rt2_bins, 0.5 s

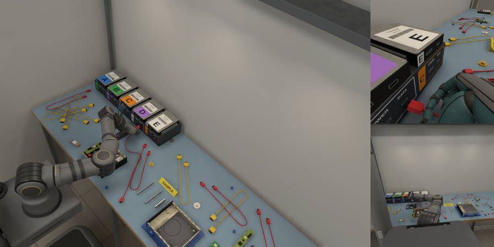R 618 107 29, 58 24 -78, 12 -97 -21, 0, tips 15 29 91, 17 40 92, 5 37 54. Base. Camera -22 -753 1203, 54 45 -72, 71 -70 10

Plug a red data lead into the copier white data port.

0 128 130 126 168 117 120 255 128 128 128 128 128 128 128 128 128 128 128 128
